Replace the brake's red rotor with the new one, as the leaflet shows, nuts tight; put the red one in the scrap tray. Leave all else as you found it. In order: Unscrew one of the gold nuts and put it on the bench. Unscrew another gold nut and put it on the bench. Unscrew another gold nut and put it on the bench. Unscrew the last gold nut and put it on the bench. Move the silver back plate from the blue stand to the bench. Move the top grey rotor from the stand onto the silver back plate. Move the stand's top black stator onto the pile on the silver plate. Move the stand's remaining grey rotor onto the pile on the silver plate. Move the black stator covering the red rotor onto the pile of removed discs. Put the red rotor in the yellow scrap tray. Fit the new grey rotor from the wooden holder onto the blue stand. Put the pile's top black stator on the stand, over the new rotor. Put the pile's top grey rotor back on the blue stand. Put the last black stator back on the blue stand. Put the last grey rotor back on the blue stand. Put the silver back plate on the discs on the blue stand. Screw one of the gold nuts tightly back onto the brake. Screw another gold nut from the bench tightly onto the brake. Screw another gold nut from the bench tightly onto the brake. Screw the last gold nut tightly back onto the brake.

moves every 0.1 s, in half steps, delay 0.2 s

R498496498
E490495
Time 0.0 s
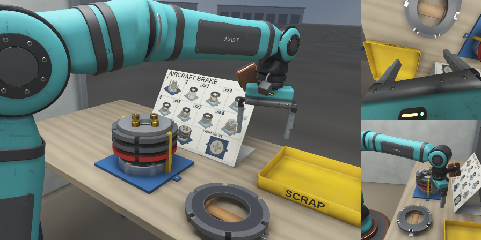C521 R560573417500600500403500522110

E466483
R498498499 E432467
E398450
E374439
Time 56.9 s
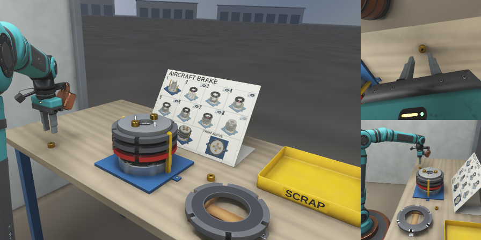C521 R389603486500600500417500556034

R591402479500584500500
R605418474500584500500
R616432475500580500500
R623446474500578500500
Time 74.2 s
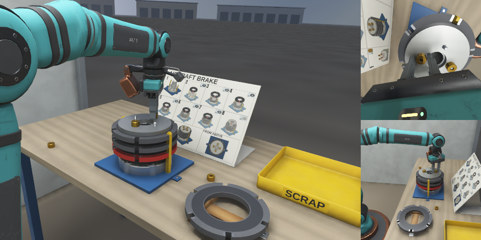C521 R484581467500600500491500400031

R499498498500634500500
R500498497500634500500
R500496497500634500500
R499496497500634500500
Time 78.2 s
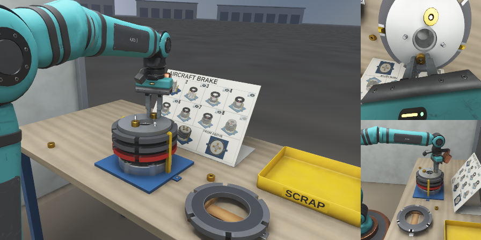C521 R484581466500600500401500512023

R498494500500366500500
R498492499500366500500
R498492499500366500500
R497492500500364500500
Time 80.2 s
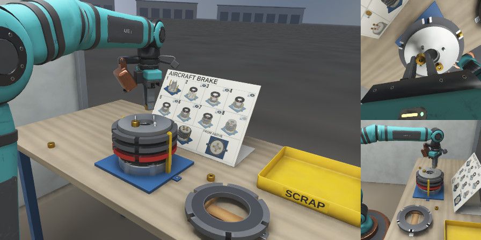C521 R478573467500600500539500408023

R365506507502584500500
R364512508502586502500
R366520507500590502500
R367528506500594502500
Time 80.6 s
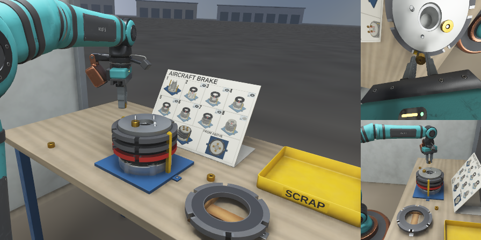C521 R456574468501600500491500400023

R370536505501598502500
R373548506501602502500
R382562506501606502500
R389574506501608501500
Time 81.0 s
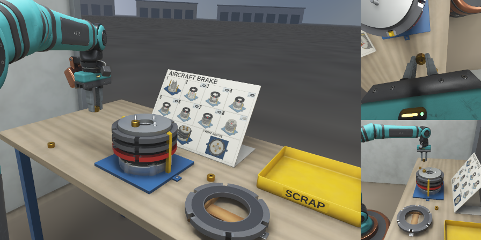C521 R433579470501600500439500421023

R404590505502610501500
R417602504502608501500
R440614502500604500500
R457620500500596500500
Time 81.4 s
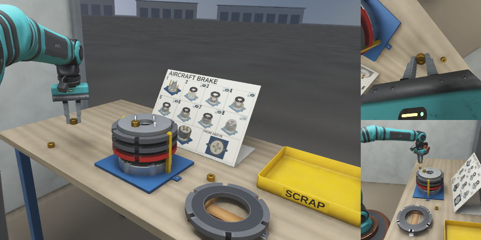C521 R414593471500600500403500474023

R476610499500576500500
R488594499502554500500
R498568499502528500500
R501546497
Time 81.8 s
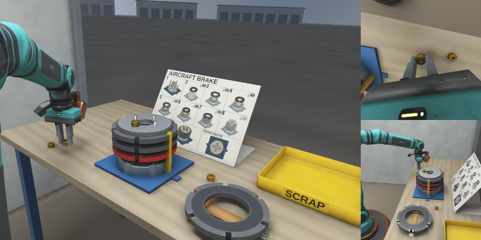C521 R407613472500600499404501527023

R501522497
hold
hold
R501498497500500500511
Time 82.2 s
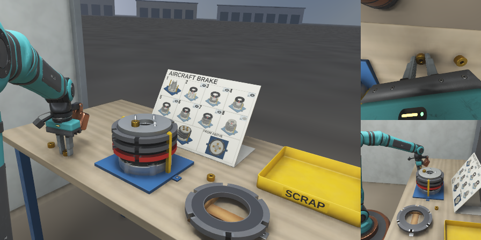C521 R406621472501600500406501535023

hold
hold
R502498499
R502496499
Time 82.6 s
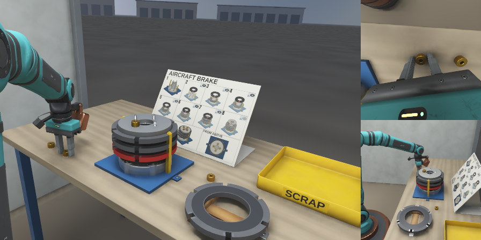C521 R406622472501600500406501535034

R502486499
R501474497501502502500
R501452497501510502500
R501432497500520500500
R503404497500542500500
R507384497500562500500
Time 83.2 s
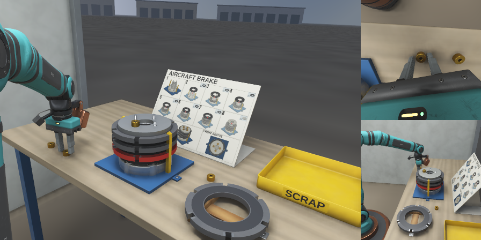C521 R406618472500600500407500537034

R516370492500580500500
R526366488500588500500
R540370485500596500500
R556378480500600500500
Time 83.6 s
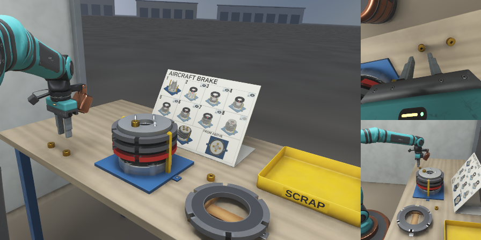C521 R407600471500600500423500564034

R578398473500602500500
R598422464500600500500
R614454458498594499500
R625478454500586500500
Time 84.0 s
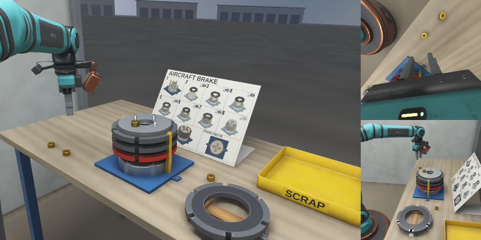C521 R416579468500600500472500596034

R629494454498580500500
R631498453500578498500
R630500453499576498500
R630500453499576498500
